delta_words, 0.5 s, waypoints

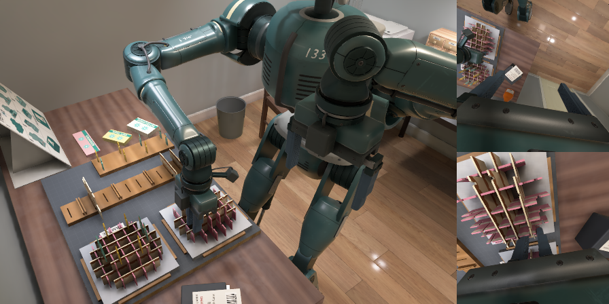R -79 693 568, -8 99 -6, 56 0 -83, 18. L 146 389 404, 0 100 0, 69 0 -73, 110. Base. Camera 771, 0 64 77, 100 0 0

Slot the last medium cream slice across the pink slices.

R left 7 up 61 away 3 cw 2 L right 0 B500500500
